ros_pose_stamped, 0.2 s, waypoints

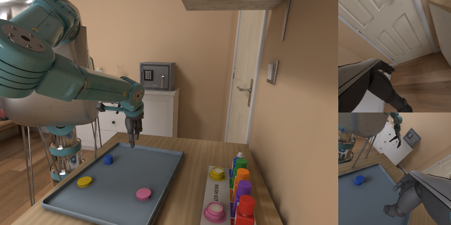R 251 -263 121, 0 0 -100, 45 89 0, 31, tips 15 15 124, 15 78 126, 7 44 74. L 336 368 43, 0 0 -100, -100 0 0, 96, tips 15 12 123, 21 -106 124, 4 -106 125. Base. Camera 111 -915 419, 37 89 -28, 93 -38 2
right_pose: {position: {x: 0.2511, y: -0.2627, z: 0.1210}, orientation: {x: 0.232, y: 0.973, z: -0.002, w: 0.002}}
right_gripper: {position: 0.0309}
right_thumb: {thumb_x: 0.0146, thumb_y: 0.0152, thumb_z: 0.1242}
right_index: {index_x: 0.0149, index_y: 0.0783, index_z: 0.1256}
right_middle: {middle_x: 0.0066, middle_y: 0.0438, middle_z: 0.0737}
left_pose: {position: {x: 0.3356, y: 0.3685, z: 0.0434}, orientation: {x: -0.707, y: 0.707, z: 0.000, w: 0.000}}
left_gripper: {position: 0.0960}
left_thumb: {thumb_x: 0.0152, thumb_y: 0.0120, thumb_z: 0.1231}
left_index: {index_x: 0.0212, index_y: -0.1056, index_z: 0.1242}
left_middle: {middle_x: 0.0041, middle_y: -0.1062, middle_z: 0.1253}
base: {forward: 0.0000, left: 0.0000, turn_left: 0.000}

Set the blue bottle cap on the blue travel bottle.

right_pose: {position: {x: 0.2228, y: -0.2372, z: 0.1167}, orientation: {x: 0.092, y: 0.996, z: -0.002, w: -0.001}}
right_thumb: {thumb_x: 0.0145, thumb_y: 0.0151, thumb_z: 0.1242}
right_index: {index_x: 0.0152, index_y: 0.0785, index_z: 0.1248}
right_middle: {middle_x: 0.0066, middle_y: 0.0438, middle_z: 0.0738}
left_pose: {position: {x: 0.3356, y: 0.3685, z: 0.0436}, orientation: {x: -0.707, y: 0.707, z: 0.000, w: 0.000}}
base: {forward: 0.0001, left: -0.0001, turn_left: 0.000}
